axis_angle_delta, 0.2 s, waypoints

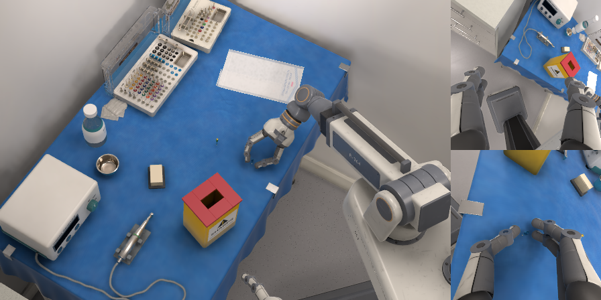R 297 -507 27, 68 28 -68, 66 -63 40, 18, tips 0 -18 145, 12 17 146, -12 17 147. L 510 -10 350, 32 -44 -84, -32 -88 35, 126, tips 0 75 145, 12 -74 147, -12 -74 147. Camera 734 295 1682, -19 -45 -87, -96 28 7

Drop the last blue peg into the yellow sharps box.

right position: 0.0 0.0 0.0; gripper: 1.7; thumb: 0.0 0.2 0.0; index: 0.0 -0.2 0.0; middle: 0.0 -0.2 0.0
